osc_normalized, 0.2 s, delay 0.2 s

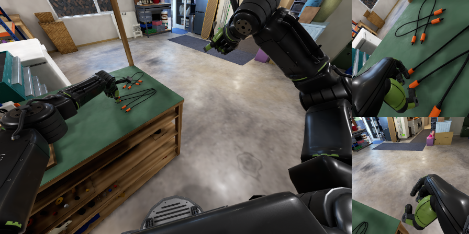R 569 -250 327, 57 40 -72, 57 -82 0, 11, tips 18 28 106, 18 65 108, 6 43 74, -10 40 66, -22 39 60. L 730 217 17, -2 7 -100, -97 -26 0, 13, tips 17 -27 106, 18 -67 108, 6 -43 75, -10 -40 66, -22 -39 59. Base. Camera 101 -17 491, 65 -14 -74, -21 -98 0

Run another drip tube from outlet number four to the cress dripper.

[0.000, 0.000, 0.000, 0.000, 0.000, 0.000, 0.77, 0.000, 0.000, 0.000, 0.000, 0.000, 0.000, 0.000, 0.000, 0.000, 0.000, 0.000, 0.000, 0.000, 0.000, 0.000, -0.005, -0.005, -0.031, 0.000, 0.000, 0.000, 0.72, 0.000, 0.000, 0.000, 0.000, 0.000, 0.000, 0.000, 0.000, 0.000, 0.000, 0.000, 0.000, 0.000, 0.000, 0.000, 0.000, 0.000, 0.000]
